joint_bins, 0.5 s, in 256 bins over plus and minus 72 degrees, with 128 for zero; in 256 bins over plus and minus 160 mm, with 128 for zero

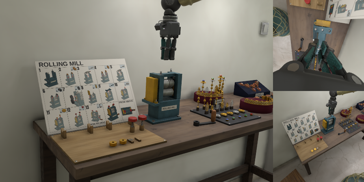R joints 157 35 7 92 143 69 140, 729 -474 287, 0 1 -100, 74 -67 -1, 11. Torso joints 541. Base. Camera 369 740 400, 37 -90 -22, -92 -39 4

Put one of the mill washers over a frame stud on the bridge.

127 129 117 123 132 124 149 0 128 128 128 128
